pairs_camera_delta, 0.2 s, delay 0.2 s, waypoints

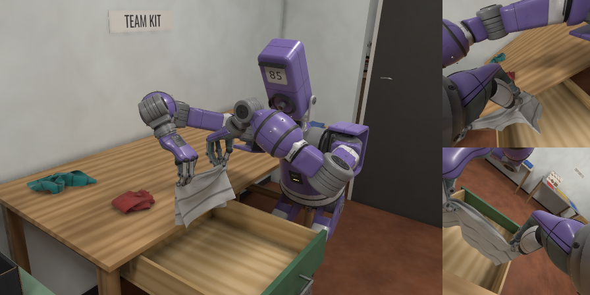R -104 93 1113, -4 94 35, 81 23 -54, 0, tips 13 39 125, 22 49 125, 5 50 126, -13 47 122. L -1 46 1248, -3 94 35, 81 22 -54, 0, tips 16 -38 124, 21 -50 125, 4 -49 126, -13 -48 121. Base. Camera 1491, 3 -94 -35

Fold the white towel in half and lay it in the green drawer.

R: position x=+0 y=+9 z=+3 rotation rx=+0.0 ry=+0.2 rz=+0.1 grip=+1 thumb thumb_x=+6 thumb_y=+36 thumb_z=-18 index index_x=-3 index_y=-21 index_z=-10 middle middle_x=+0 middle_y=-10 middle_z=-6 ring ring_x=+0 ring_y=+0 ring_z=+0 | L: position x=+0 y=+9 z=+3 rotation rx=+0.0 ry=+0.5 rz=+0.4 thumb thumb_x=+4 thumb_y=-33 thumb_z=-17 index index_x=-2 index_y=+21 index_z=-11 middle middle_x=+1 middle_y=+11 middle_z=-6 ring ring_x=+0 ring_y=+1 ring_z=+0 | base forward=+0 left=+0 turn_left=+0.0
